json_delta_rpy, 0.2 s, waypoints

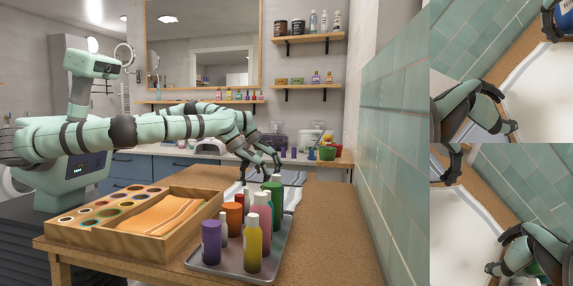R 709 52 64, 0 0 -100, 100 -5 0, 46, tips 13 10 105, 18 68 105, 3 68 105. L 720 228 63, -1 -1 -100, -100 6 1, 46, tips 13 -10 104, 17 -68 105, 4 -69 105. Base. Camera 886 -804 307, -33 93 -14, 94 33 0

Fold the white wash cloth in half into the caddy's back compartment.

{"right": {"position": {"x": 4.3, "y": -0.4, "z": -1.3}, "rotation": {"roll": 0.1, "pitch": -0.4, "yaw": 0.0}, "thumb": {"thumb_x": 0.1, "thumb_y": -0.5, "thumb_z": -0.1}, "index": {"index_x": 0.0, "index_y": 0.6, "index_z": -0.1}, "middle": {"middle_x": 0.0, "middle_y": 0.3, "middle_z": 0.0}}, "left": {"position": {"x": 2.6, "y": -0.2, "z": -1.1}, "rotation": {"roll": 0.0, "pitch": -0.3, "yaw": 0.1}, "thumb": {"thumb_x": 0.1, "thumb_y": -0.2, "thumb_z": 0.0}, "index": {"index_x": 0.0, "index_y": -0.2, "index_z": 0.0}, "middle": {"middle_x": 0.1, "middle_y": 0.4, "middle_z": 0.0}}}
